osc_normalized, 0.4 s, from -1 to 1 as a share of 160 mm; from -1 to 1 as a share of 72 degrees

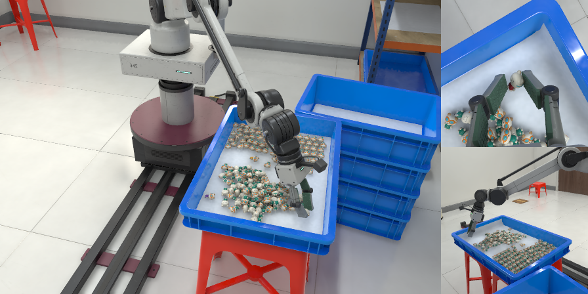R 771 664 533, 18 38 -91, 93 -35 4, 23. Base. Camera 1601 645 1324, -78 -21 -59, -26 97 1

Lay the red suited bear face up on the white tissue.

[-0.354, -0.400, 0.059, -0.208, -0.027, 0.054, 0.78, 0.000, 0.000, 0.000]
